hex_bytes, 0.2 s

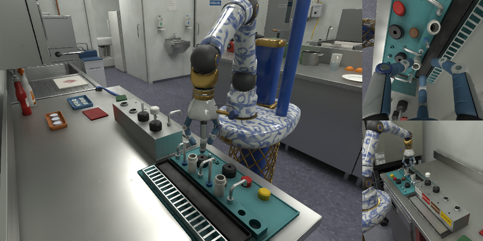R 60 362 597, 0 100 0, -88 0 -48, 42, tips 0 -29 147, 25 14 146, -25 15 146. Base. Camera 1429, 0 43 90, 100 1 0

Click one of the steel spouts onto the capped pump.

A337C7888800805431B3D800800800800800800800800800800800800
